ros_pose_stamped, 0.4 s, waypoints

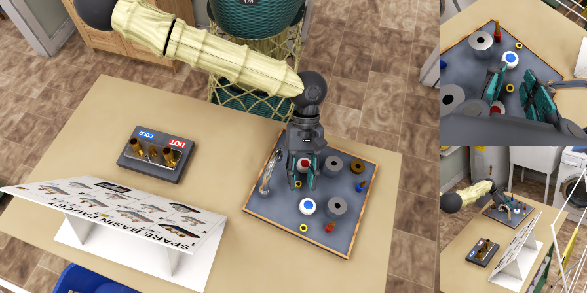R 761 212 64, 63 9 -77, 14 -99 0, 36. Camera 1110 117 834, -47 -14 -87, -17 98 -7
pose: {position: {x: 0.7612, y: 0.2116, z: 0.0640}, orientation: {x: -0.938, y: -0.067, z: -0.338, w: 0.025}}
gripper: {position: 0.0362}

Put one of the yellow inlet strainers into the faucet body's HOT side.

pose: {position: {x: 0.7630, y: 0.2106, z: 0.0442}, orientation: {x: -0.937, y: -0.072, z: -0.342, w: 0.025}}
gripper: {position: 0.0262}
